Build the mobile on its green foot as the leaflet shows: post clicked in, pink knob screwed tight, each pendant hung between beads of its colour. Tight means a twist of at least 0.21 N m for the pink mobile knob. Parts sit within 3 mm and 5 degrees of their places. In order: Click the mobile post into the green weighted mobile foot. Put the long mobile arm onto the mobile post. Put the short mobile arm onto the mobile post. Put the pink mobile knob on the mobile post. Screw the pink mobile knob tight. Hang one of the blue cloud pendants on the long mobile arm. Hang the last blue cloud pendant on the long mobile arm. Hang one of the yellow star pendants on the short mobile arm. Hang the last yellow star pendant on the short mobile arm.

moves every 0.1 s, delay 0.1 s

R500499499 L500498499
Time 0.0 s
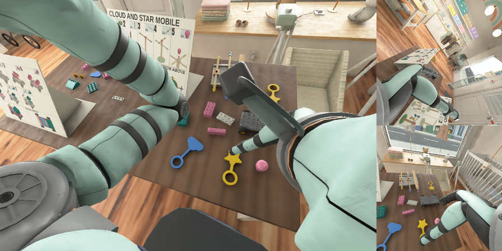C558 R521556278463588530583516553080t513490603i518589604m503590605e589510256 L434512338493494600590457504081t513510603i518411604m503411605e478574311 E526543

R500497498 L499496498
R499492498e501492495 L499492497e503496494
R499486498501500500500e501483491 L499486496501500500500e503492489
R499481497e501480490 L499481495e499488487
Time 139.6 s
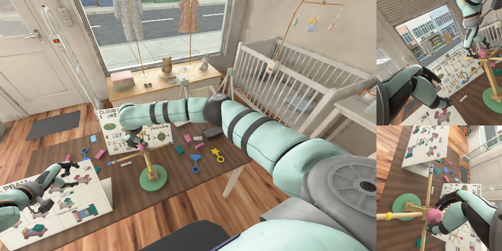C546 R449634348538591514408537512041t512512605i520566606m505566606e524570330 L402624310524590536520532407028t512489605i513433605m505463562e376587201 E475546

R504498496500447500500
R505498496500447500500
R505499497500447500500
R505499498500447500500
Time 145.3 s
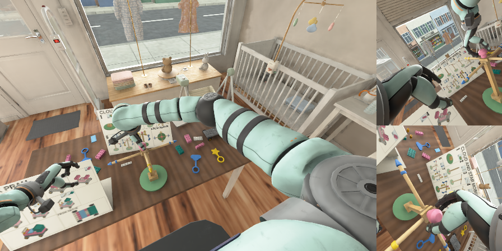C546 R449635349539591488434537566042t512511605i520565606m505567605e519568328 L403624310524590536520532407028t512489605i513433605m505463562e376587201 E475546

R501499496500447500500
R502499496500447500500
R503499495500446500500
R504498496500446500500m500499500
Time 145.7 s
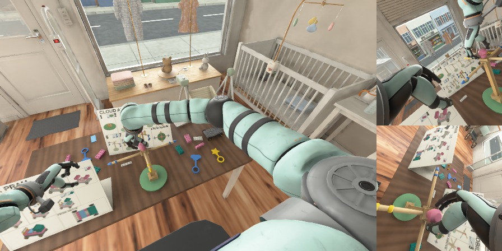C546 R449635348537591517407537506041t513512605i520566606m505567605e524570330 L403624310524590536520532407028t512489605i513433605m505463562e376587201 E475546

R504498497500447500500
R505499497500446500500
R505499497500446500500
R505499498500446500500
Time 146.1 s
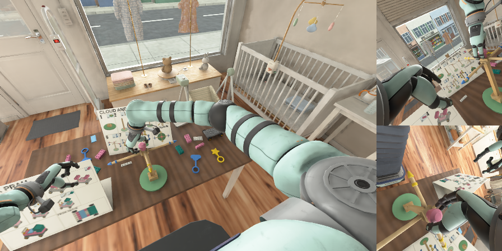C546 R449635348509591540440537429041t513512605i520566606m505566605e526575329 L402624310524590536520532407028t512489605i513433605m505463562e376587201 E475546

R505499500500446500500
R505498500500446500500
R505498500501446500500
R505498501501450500500
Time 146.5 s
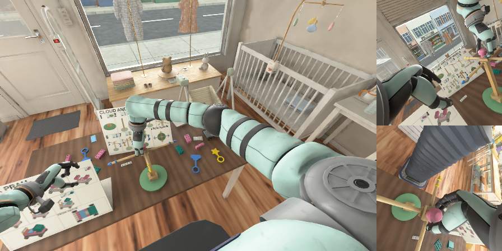C546 R450635347476591533512537408041t513512605i520566606m505566605e521575326 L402624310524590536520532407028t512489605i513433605m505463562e376587201 E475546

R504499501500469500500
hold
hold
hold
